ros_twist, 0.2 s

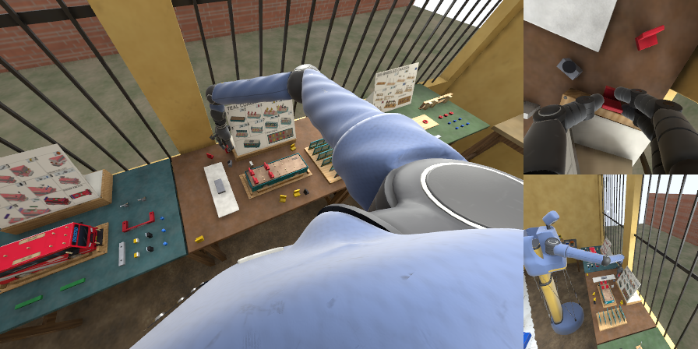R 895 -186 73, 2 0 -100, 97 25 2, 20, tips 0 -22 175, 15 15 175, -15 27 178. Base. Head -27 57. Camera 123 -38 913, 48 -25 -84, -46 -89 0

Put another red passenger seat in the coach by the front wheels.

twist: {linear: {x: -0.097, y: 0.038, z: 0.134}, angular: {x: -0.01, y: -0.01, z: 0.86}}
gripper: {position: 0.007}
thumb: {thumb_x: 0.000, thumb_y: -0.026, thumb_z: 0.010}
index: {index_x: 0.000, index_y: 0.019, index_z: 0.007}
middle: {middle_x: 0.000, middle_y: 0.018, middle_z: 0.005}
cmd_vel: {linear: {x: 0.000, y: 0.000}, angular: {z: 0.00}}
head: {pan: 0.00, tilt: 0.00}
